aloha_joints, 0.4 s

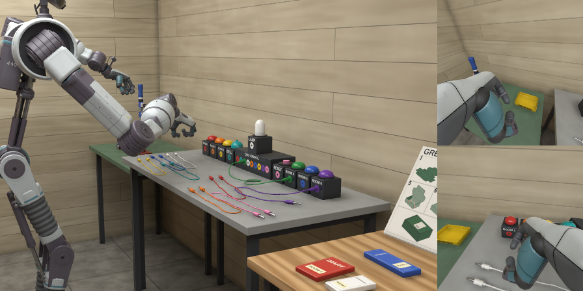R joints 52 16 -53 96 19 -68 73, 728 133 109, 4 46 -89, 99 -12 -2, 10, tips 24 37 133, 26 80 135, 9 54 93. L joints 30 104 -35 121 50 -36 102, 586 526 302, 31 -35 -88, -76 -65 0, 10, tips 25 -36 133, 26 -80 136, 8 -54 93. Torso joints 539. Base. Camera -347 -2400 553, 44 88 -17, 89 -45 -1
[0.521, 1.814, -0.605, 2.115, 0.880, -0.621, 1.788, 0.08, 0.025, -0.036, 0.133, 0.026, -0.080, 0.136, 0.008, -0.054, 0.093, 0.909, 0.274, -0.918, 1.670, 0.328, -1.195, 1.274, 0.08, 0.024, 0.037, 0.133, 0.026, 0.080, 0.135, 0.009, 0.054, 0.093, 0.539, 0.000, 0.000, 0.000]

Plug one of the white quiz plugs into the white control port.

[0.523, 1.817, -0.606, 2.116, 0.880, -0.618, 1.790, 0.08, 0.024, -0.036, 0.133, 0.025, -0.080, 0.136, 0.008, -0.054, 0.093, 0.925, 0.250, -0.973, 1.654, 0.286, -1.164, 1.327, 0.08, 0.024, 0.037, 0.133, 0.026, 0.080, 0.135, 0.009, 0.054, 0.093, 0.539, 0.000, 0.000, 0.000]
